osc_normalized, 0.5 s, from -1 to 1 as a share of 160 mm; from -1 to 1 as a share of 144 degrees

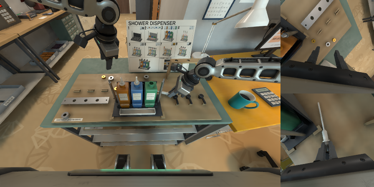R 430 -166 27, 13 34 -93, 93 -37 0, 11. L 485 155 189, 22 31 -92, 79 50 36, 48. Base. Head 0 52. Camera 115 0 434, 62 0 -79, 0 -100 0

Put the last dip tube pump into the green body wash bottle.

[0.014, 0.061, 0.389, -0.074, -0.058, 0.052, 1.00, 0.346, 0.145, -0.602, -0.131, 0.012, 0.294, 0.12, 0.000, 0.000, 0.000, 0.000, 0.000]
